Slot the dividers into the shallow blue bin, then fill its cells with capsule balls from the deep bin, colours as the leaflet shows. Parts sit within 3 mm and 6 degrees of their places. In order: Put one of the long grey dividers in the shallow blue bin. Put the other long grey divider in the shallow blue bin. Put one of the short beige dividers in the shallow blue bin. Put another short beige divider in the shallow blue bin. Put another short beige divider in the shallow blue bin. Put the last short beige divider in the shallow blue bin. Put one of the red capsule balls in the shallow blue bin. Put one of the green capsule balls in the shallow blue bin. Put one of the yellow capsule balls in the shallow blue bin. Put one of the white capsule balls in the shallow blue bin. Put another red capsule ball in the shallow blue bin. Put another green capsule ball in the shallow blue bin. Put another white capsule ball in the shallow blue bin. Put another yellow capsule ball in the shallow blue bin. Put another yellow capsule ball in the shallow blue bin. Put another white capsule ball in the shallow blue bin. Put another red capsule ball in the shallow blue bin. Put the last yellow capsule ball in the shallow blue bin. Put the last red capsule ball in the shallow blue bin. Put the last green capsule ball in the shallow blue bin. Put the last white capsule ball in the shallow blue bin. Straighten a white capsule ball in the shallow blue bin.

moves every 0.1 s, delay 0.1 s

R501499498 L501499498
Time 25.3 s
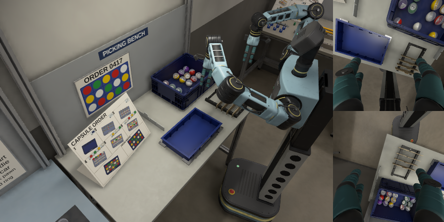C546 R627707568500600500462500408112t519434631i519566631m481566631r481434631e703648580 L559710515500600500538500592112t519566631i519434631m481434631r481566631e569667440

R501499500
R503500504499502501500
R506502512498505503500e510516509
R509505519496509504500e517530516
R511510525494511505500e519544522 L501500499
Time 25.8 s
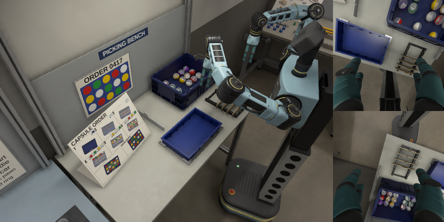C546 R628707570499600499460499408112t519434631i519566631m481566631r481434631e705650581 L559709515500600500538500592112t519566631i519434631m481434631r481566631e569667440

R510518526493511505500e516557527
R505526522492509504500e507566531
R497534514493506502500e494570533
R488537503495501499500e477568534
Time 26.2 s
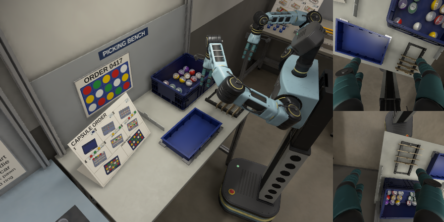C546 R631712578492599491450488414112t519434631i519566631m481566631r481434631e711666589 L559709515500600500538500592112t519566631i519434631m481434631r481566631e569667440

R479537493499496497500e462563534
R473533486503492496500
R471527483507490495500e444540523 Le500501501
R472520483510489496500e446526517 Le500501501
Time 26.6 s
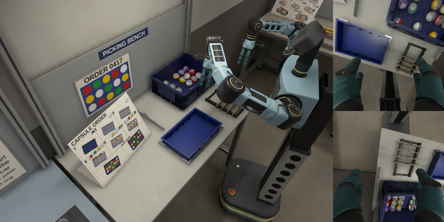C546 R625724578494599486451485414112t519434631i519566631m481566631r481434631e702686599 L559710515500600500538500592112t519566631i519434631m481434631r481566631e569667440

R477512485511490497500e451515511
R483507488511492498500e463505507
R490503492e476501504
hold
